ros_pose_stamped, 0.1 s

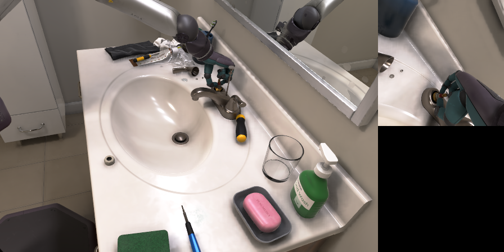R 601 -463 877, -11 -23 -97, 81 -58 5, 4, tips 17 32 107, 18 58 110, 6 45 62, -10 42 57, -22 41 51. Camera -144 -673 1390, 68 28 -67, 43 -90 6
pose: {position: {x: 0.6011, y: -0.4626, z: 0.8767}, orientation: {x: 0.884, y: 0.449, z: -0.100, w: 0.080}}
gripper: {position: 0.0044}
thumb: {thumb_x: 0.0167, thumb_y: 0.0325, thumb_z: 0.1072}
index: {index_x: 0.0180, index_y: 0.0584, index_z: 0.1096}
middle: {middle_x: 0.0064, middle_y: 0.0453, middle_z: 0.0624}
ring: {ring_x: -0.0104, ring_y: 0.0421, ring_z: 0.0567}
little: {little_x: -0.0215, little_y: 0.0408, little_z: 0.0514}

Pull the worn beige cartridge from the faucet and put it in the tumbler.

pose: {position: {x: 0.6081, y: -0.4661, z: 0.8796}, orientation: {x: 0.884, y: 0.451, z: -0.107, w: 0.067}}
gripper: {position: 0.0000}
thumb: {thumb_x: 0.0201, thumb_y: 0.0557, thumb_z: 0.0922}
index: {index_x: 0.0242, index_y: 0.0340, index_z: 0.0892}
middle: {middle_x: 0.0064, middle_y: 0.0453, middle_z: 0.0623}
ring: {ring_x: -0.0107, ring_y: 0.0423, ring_z: 0.0565}
little: {little_x: -0.0211, little_y: 0.0408, little_z: 0.0512}
